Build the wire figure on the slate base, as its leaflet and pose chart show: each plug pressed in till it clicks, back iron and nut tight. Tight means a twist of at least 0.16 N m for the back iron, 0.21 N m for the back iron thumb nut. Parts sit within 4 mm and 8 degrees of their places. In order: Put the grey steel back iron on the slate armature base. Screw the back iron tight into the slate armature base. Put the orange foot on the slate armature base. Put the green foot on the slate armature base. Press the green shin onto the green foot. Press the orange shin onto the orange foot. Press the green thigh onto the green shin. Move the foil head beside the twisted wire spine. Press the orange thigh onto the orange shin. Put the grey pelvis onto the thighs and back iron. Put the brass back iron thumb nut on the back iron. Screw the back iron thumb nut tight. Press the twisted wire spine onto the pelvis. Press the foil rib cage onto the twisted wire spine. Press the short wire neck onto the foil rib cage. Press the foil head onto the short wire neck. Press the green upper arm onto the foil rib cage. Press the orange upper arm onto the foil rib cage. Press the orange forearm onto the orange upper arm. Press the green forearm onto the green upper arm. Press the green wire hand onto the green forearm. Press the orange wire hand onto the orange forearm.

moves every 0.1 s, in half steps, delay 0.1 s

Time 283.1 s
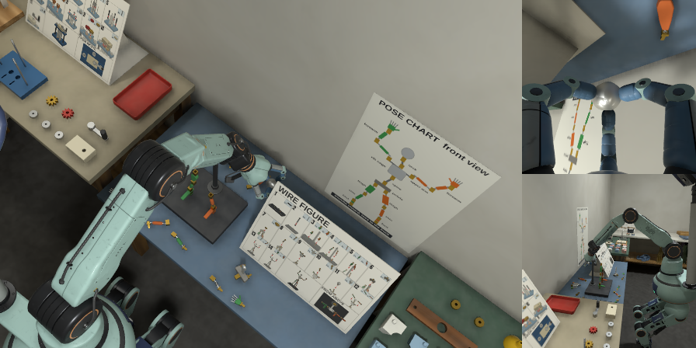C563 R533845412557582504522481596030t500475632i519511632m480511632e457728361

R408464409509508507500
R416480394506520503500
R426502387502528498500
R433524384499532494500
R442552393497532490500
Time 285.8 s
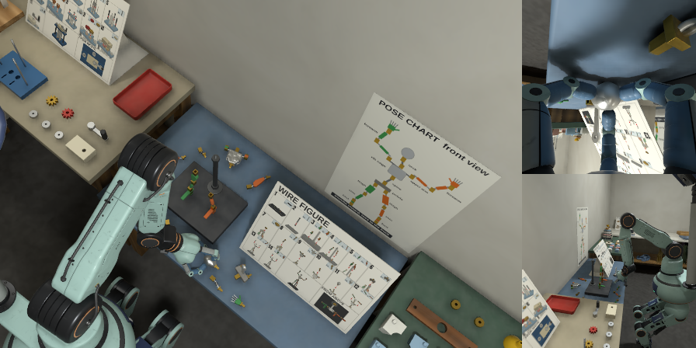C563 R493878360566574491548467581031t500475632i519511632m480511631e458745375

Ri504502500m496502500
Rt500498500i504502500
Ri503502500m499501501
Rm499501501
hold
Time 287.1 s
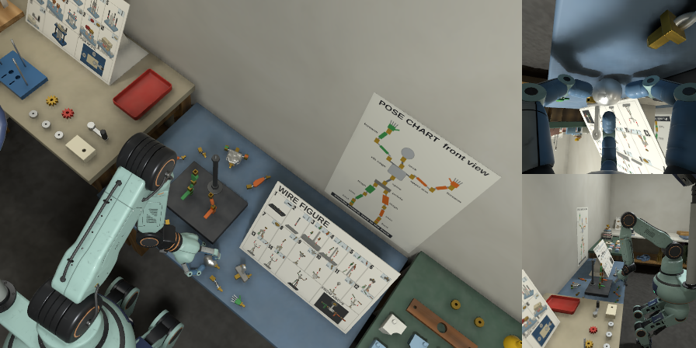C563 R492875360566574492548467581043t500470632i525515632m475514632e456742374

R486460502
R486460500
R488468501
R494482501
hold
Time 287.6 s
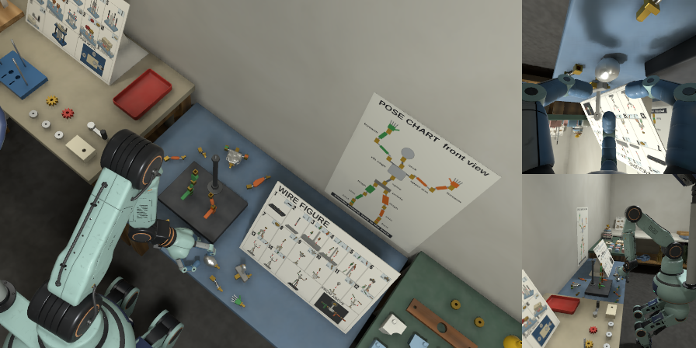C563 R488867361566575492548467581043t500470632i525515632m475514632e451733370

R500500500
hold
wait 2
R505476509494496497500t500502500i499499500m501499500
R512454517485490494500t500505499i495497498m505497498
R529444527475482493500t500502500i498499500m502499500
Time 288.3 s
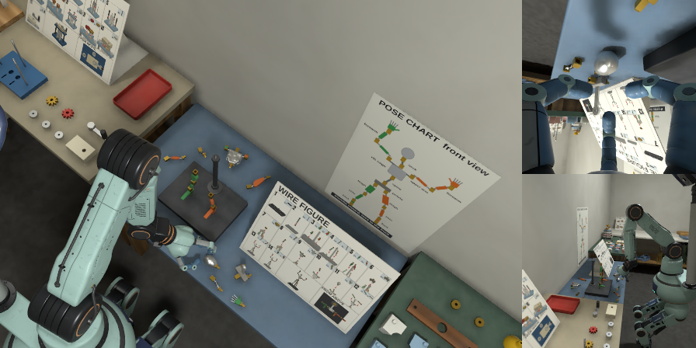C563 R489863362567573491546469583042t500471632i525514632m475514632e450732369

R546446535467478492500t500504499i495497498m505497498
R554446538460478495500t500499501i501501501m499501501
R556446541456476499500
R556446543457476503500
R555446545461476508500
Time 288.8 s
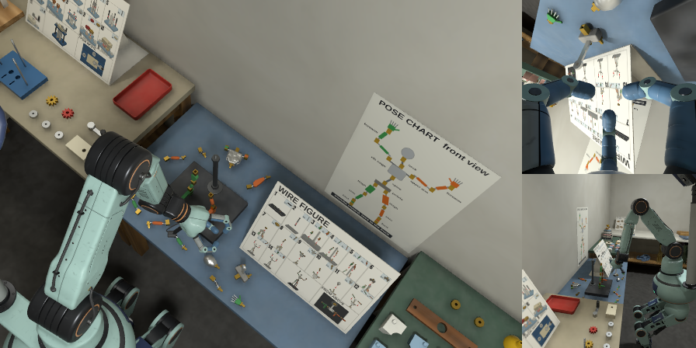C563 R502848371572567481526499597037t500473632i523513632m478513632e447723362

R553450546464480514500
R553454550468482518500
R548464556473486523500
R541478561478492530500
R536498573488496539500
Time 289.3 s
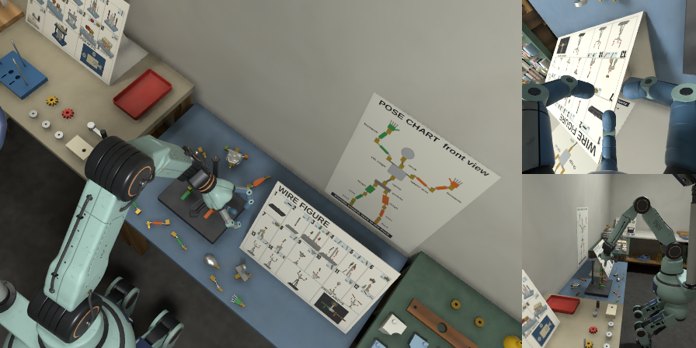C563 R516836386561574471507532595039t500473633i523514632m477514632e450722359

R533516584497498546500
R529540596506496553500
R529560602512492558500
R531572602516478556500
R531576600519464548500
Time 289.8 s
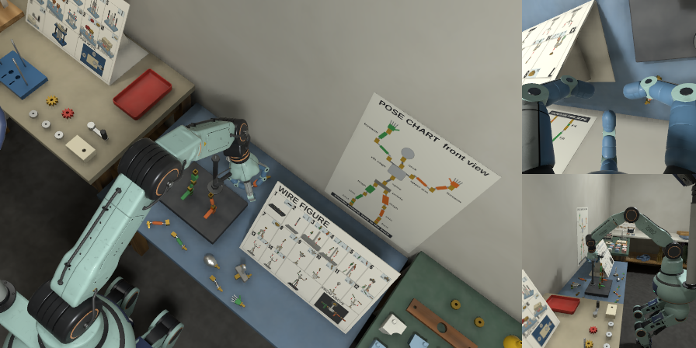C563 R524848412521595478484525595039t500473633i523514632m477514632e464742368

R526570586520454537500
R522564573519452528500
R517554560518456522500
R515542546517466514500
R507524523511482507500
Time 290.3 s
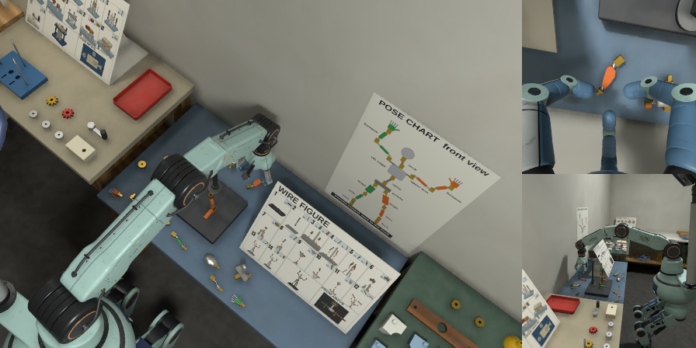C563 R529862431502600496447504585039t500473633i523514632m477514632e474764373

R501508506
hold
R500500500
R500504500
R500522498
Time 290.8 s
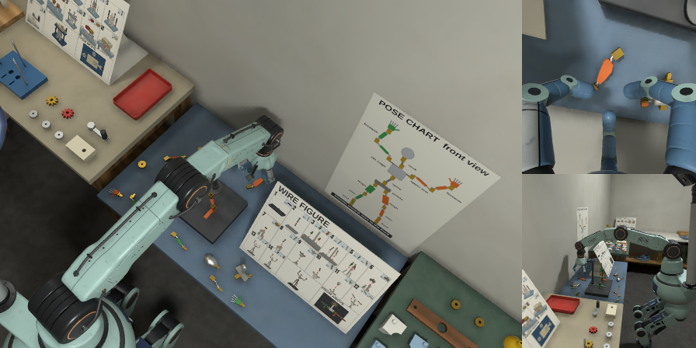C563 R529864433500600500443500582039t500473633i523514632m477514632e475769373

R500540498500498500500
R500550498
R500552496
R500546498502500498500
R500542500
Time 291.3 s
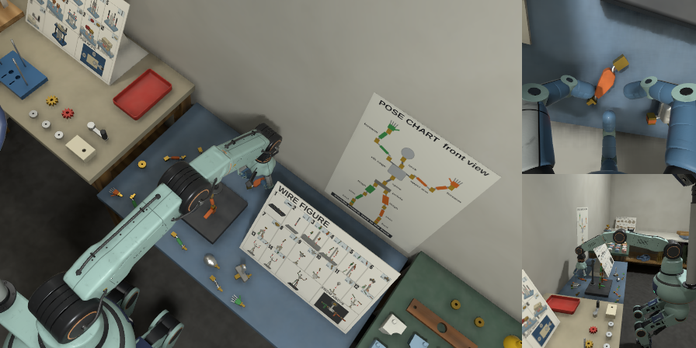C563 R530876432500600500442500582039t500473633i523514632m477514632e476777374

R500532500
R500524500
R500512500
R500504500
R500500500
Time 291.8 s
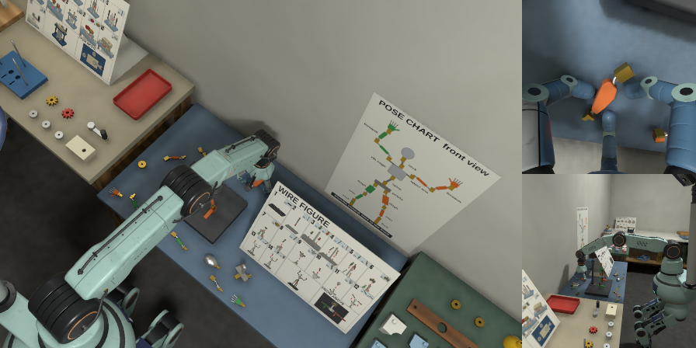C563 R529882432501600501442500582039t500473633i523514632m477514632e477781374

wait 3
Rt500512500i490494500m510494500
hold
Rt500501499i499499499m501499499
Rt500502497i496497496m505497496
Rt500507494i490494492m509494492
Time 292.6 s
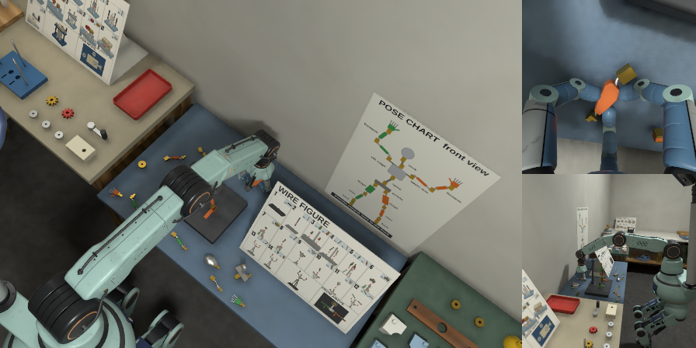C563 R529882432501600501442500582025t500479633i518511632m483510632e477780374

Rt500512494i485491490m515491490
Rm512493492
Rt500512493i490490492m509493494
Rt500513493i493489494m505492496
Rt500513492i495489495
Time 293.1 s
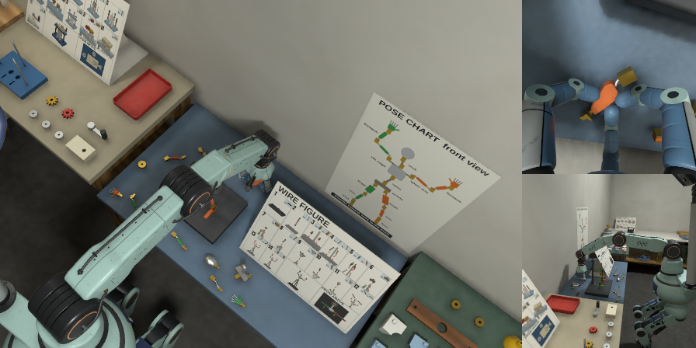C563 R529882432501600501442500582016t500480632i510511629m491509628e477780374

Ri495488494m503491496
hold
Rt500512492i497488494m501491497
Rt500512493i498488495m500492498
Rt500511493i499489496m499493499
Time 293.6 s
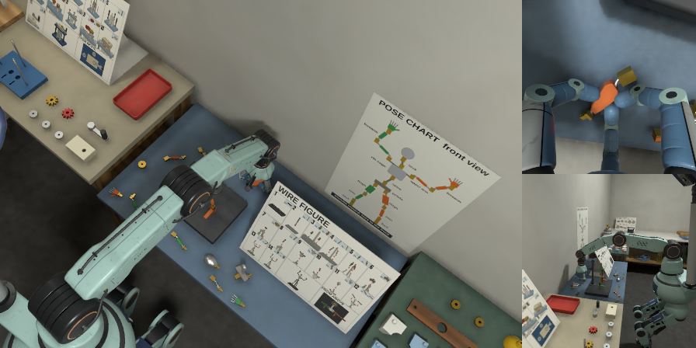C563 R529882432501600501442500582015t500480632i510510629m492508628e477780374

Ri500489497
Rm497493500
Ri501489497
Rm497494500
Ri501489497
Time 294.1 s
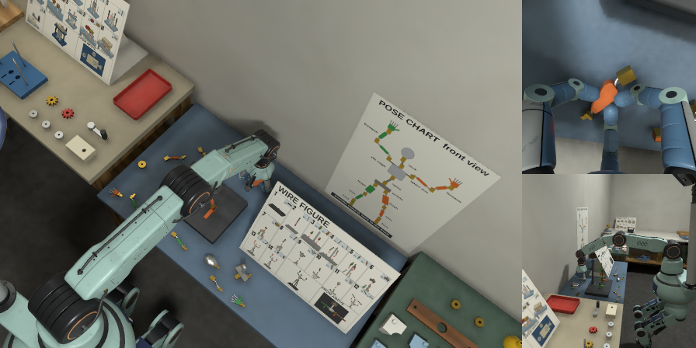C563 R529881432501600501442500582016t500480632i511510630m490508630e477780374

hold
R500500500
R500494500
R500484500t500512492m500493498
R500474500
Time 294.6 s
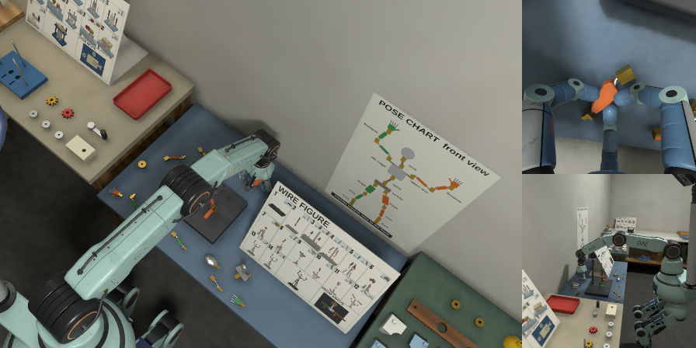C563 R529881432501600501442500582017t500480633i511509630m489508630e477780374

R500468500i501491498m499493498
R500472500
R500486500
hold
hold
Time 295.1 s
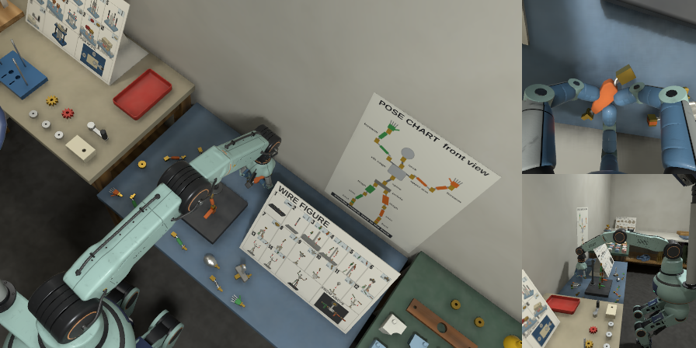C563 R529875432501600501442500582016t500480633i512508630m489507630e476775374

hold
hold
hold
R498500500
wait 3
R495468493502508504500t500512491
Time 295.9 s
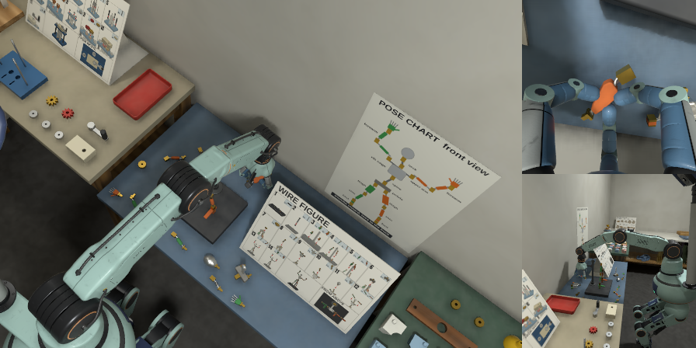C563 R529875432501600501442500582017t500480633i512508630m489507630e476775374

R488436485505520511500
R475410473508536517500
R466398462511550523500
R459388455515558530500
R456382449518564536500t500513490m499493499
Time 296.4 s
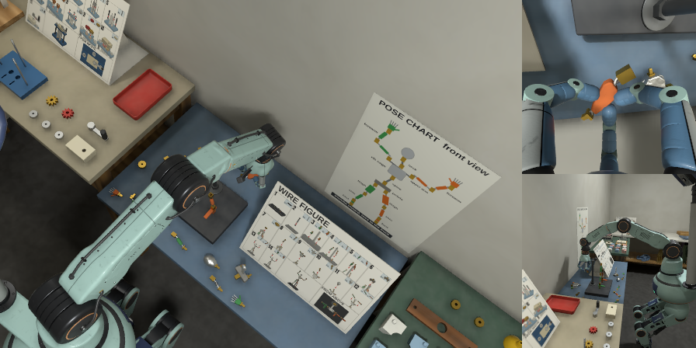C563 R523854426488599510470487595017t500479632i512509630m488507630e475756367

R456388445525566543500
R458396441532570552500
R466414442540568557500
R476430445546564556500
R488446448550562552500
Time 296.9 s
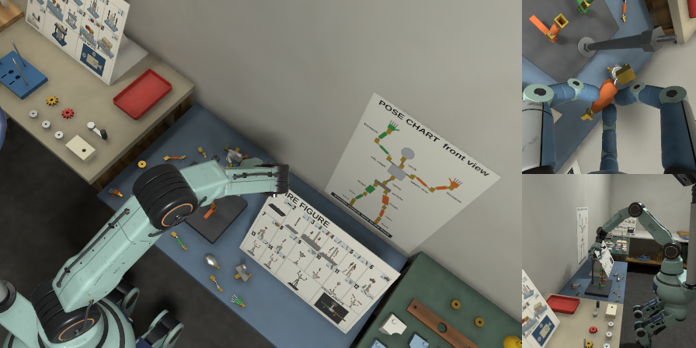C563 R511827412467579552540462583017t500479632i512509630m488507630e471728347

R498454449555564551500
R506462450556566543500
R512468451556568535500
R516468449556574524500
R520468450549576512500
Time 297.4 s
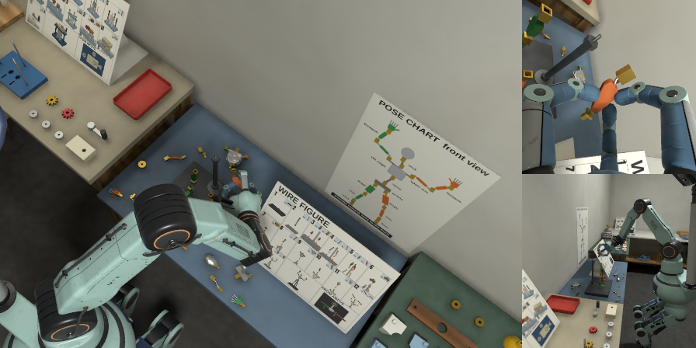C563 R512815400492530595589460520017t500479632i512509630m488507631e472722334

R518472452536572500500
R515478453525564491500
R513482459516552486500
R510486469508540485500
R504492482503524490500
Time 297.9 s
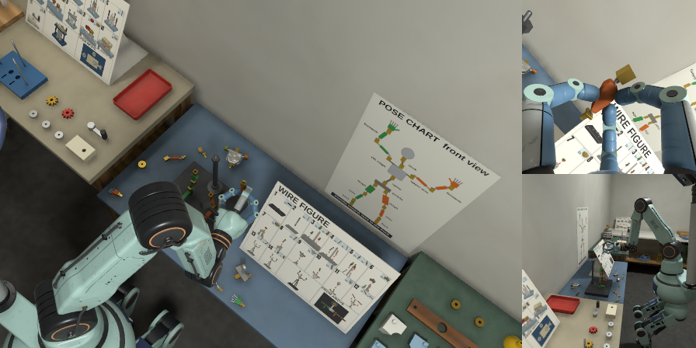C563 R518807388547504588581458459018t500479632i512509631m488508631e470720334

hold
hold
hold
B500502500
Rm500492497 B500506498
B501513496
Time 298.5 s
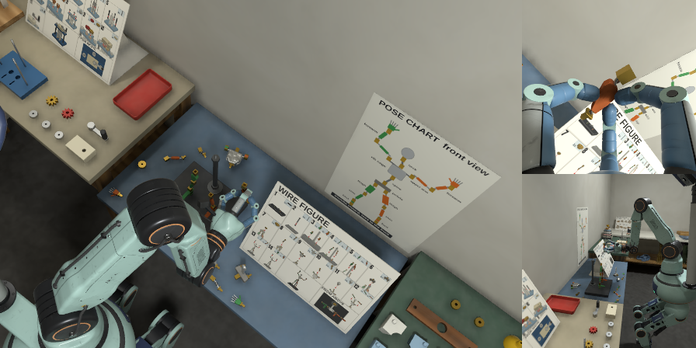C563 R518807386553502585577456453018t500479632i512509631m488508631e469720336

B502520495
B503525494
R500500502 B503529492
B503533491
B503534490
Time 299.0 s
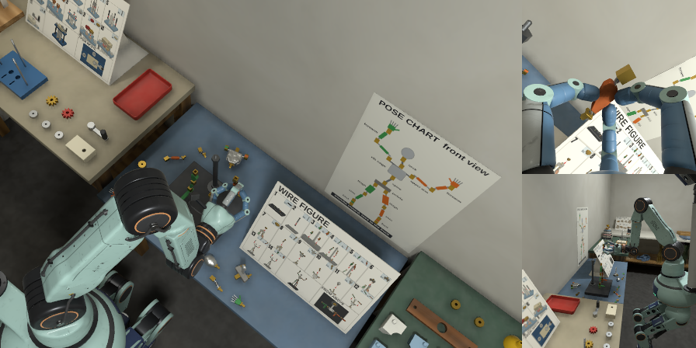C563 R511807391554502584576456452018t500479632i512509631m488507631e461720342

B503534491
B503533491
B503530492
B503526493
B502521494
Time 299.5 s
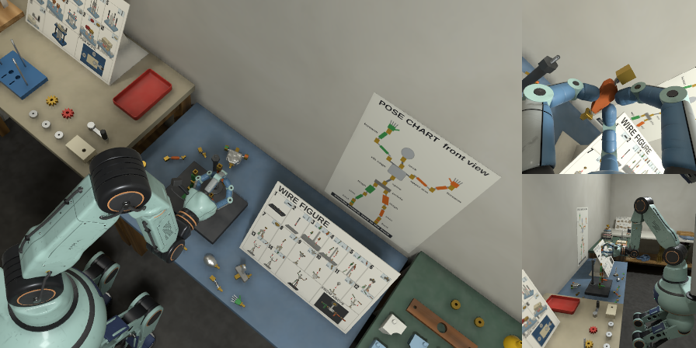C563 R500807400557502582574456449018t500479632i512509631m488507631e449720352

B501516495
B501509497
hold
hold
hold
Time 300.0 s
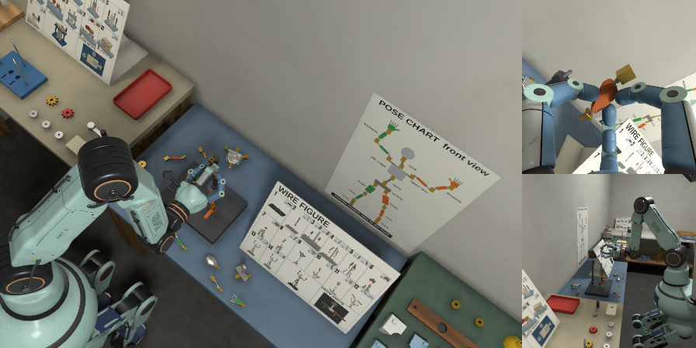C563 R496807404559502581573456448018t500479632i512510631m488507631e444720356

hold
hold
hold
R505516489498500498500
R510536481498502498500
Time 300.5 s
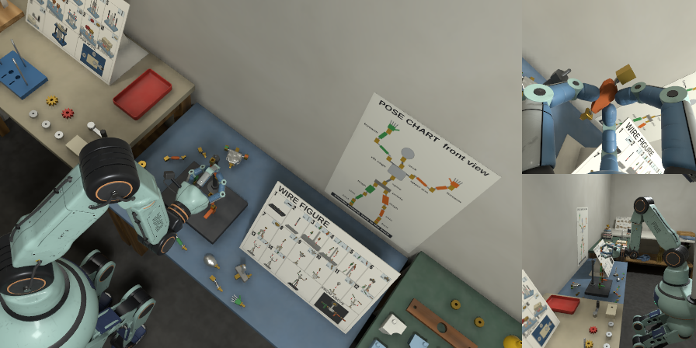C563 R496807403558502581573456448018t500479632i512510631m488507631e444720356

R510558485
R505570494502500500500
R495568506
R490554513502500502500t500514490i500489496m501492497
R488536513
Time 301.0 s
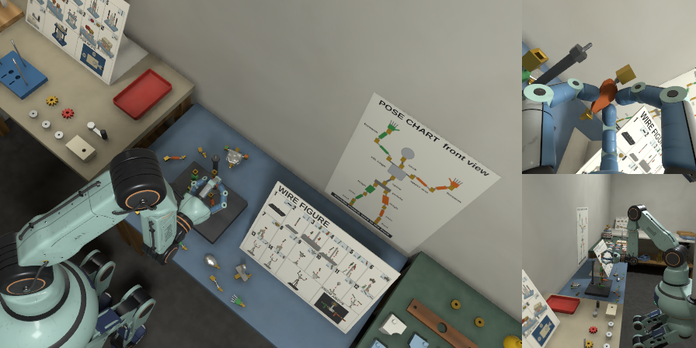C563 R497821401559501581573455448018t500479632i512510631m488507631e456734358

R491520509
R496508504
hold
hold
R490506499500502498500
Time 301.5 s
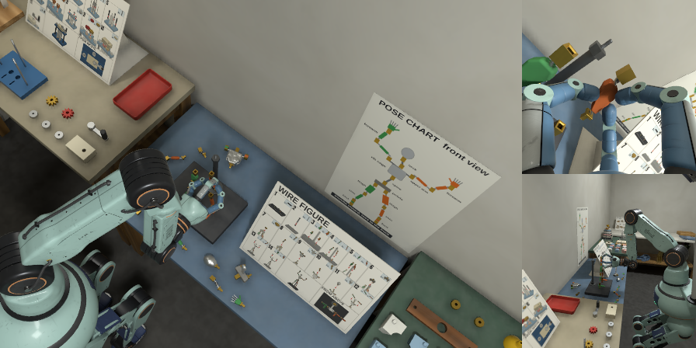C563 R495827403559501581573456447018t500479632i512510631m488507631e459740362

R480512496502504496500
R478514496502506496500
R482514496502506496500
R488510499
R496508500
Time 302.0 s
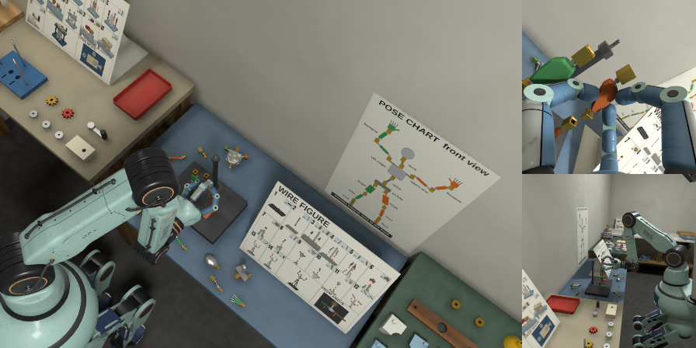C563 R492829402562499579570455444018t500479632i513510631m488507631e461745365

hold
hold
hold
R500504500500502498500
R500508500
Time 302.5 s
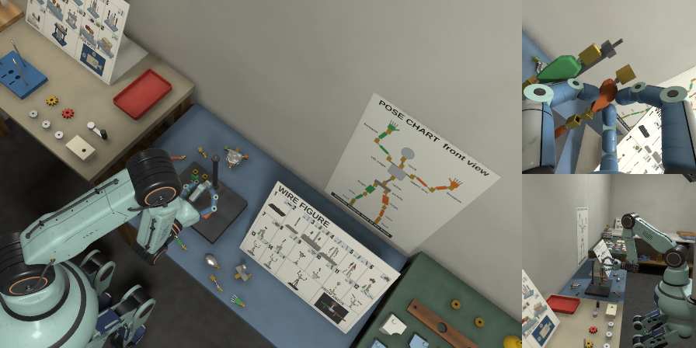C563 R491830402562498578569455444018t500479632i513510631m488507631e461746365

R500512500
R500512500
R500512500
R500514500
R500514500
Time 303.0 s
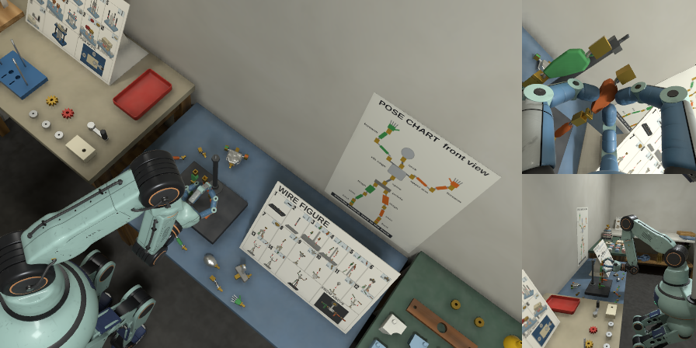C563 R491834402563498578569454443018t500479632i513510631m488507631e463750367

R500510500
R500508500
R500506500
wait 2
R500502500i498488496
R500498500
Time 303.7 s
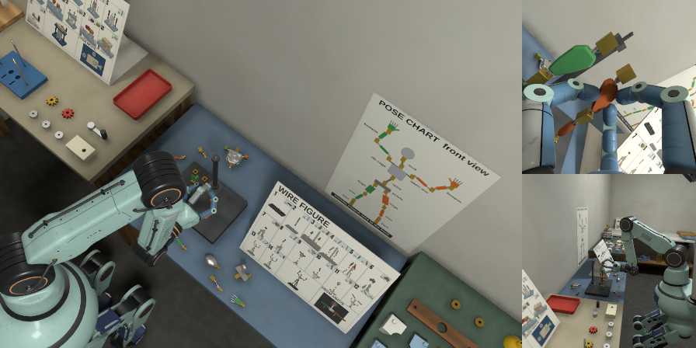C563 R491835402563497578568454443018t500479632i513510631m488508631e464752367

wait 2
Rt500511493i497495497m501494497
Rt500504498i500497499m500498499
Rt500499500i501500500m499501500
Rt500497500i503501500m497501500
hold
Rm498501500
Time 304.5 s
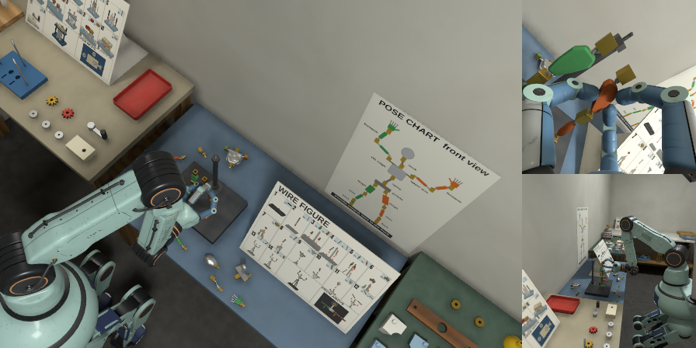C563 R491835402563498578569454443022t500477632i514510631m487508631e463751367

Rm498501500
Rt500501500i502500501m497502501
R498500498m497502501
R491500489t500502501i503500502
R486500480m498501501
R490500485
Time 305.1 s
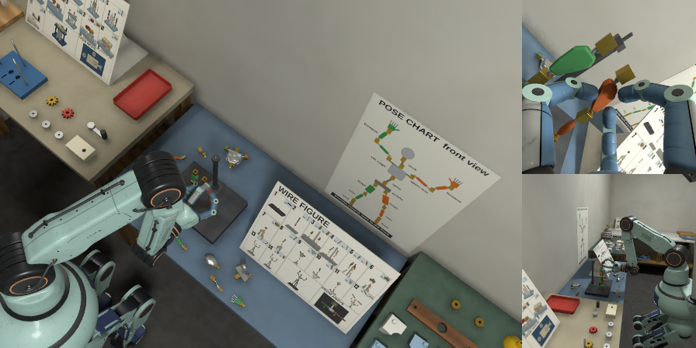C563 R490835401563498578569454443026t500478632i517511632m483511632e464752366

hold
hold
hold
R489504477498502502500t500489501i510506502m489506502
R484510450493504505500t500486507i518510513m482510513
